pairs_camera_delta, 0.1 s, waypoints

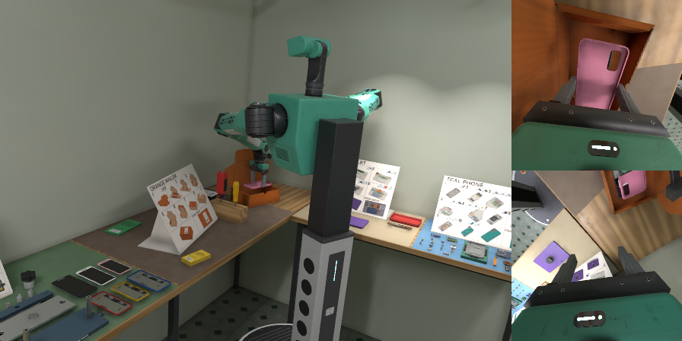R 230 -103 2300, -8 96 26, -50 -26 82, 80. L 13 71 2377, -7 96 26, 66 24 -71, 74. Base. Camera 801, 7 -96 -26

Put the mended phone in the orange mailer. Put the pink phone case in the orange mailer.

R: position x=+0 y=+0 z=+0 | L: position x=-7 y=+55 z=+13 rotation rx=+0.2 ry=-0.3 rz=+0.1 grip=-7 | base forward=+0 left=+0 turn_left=+0.0
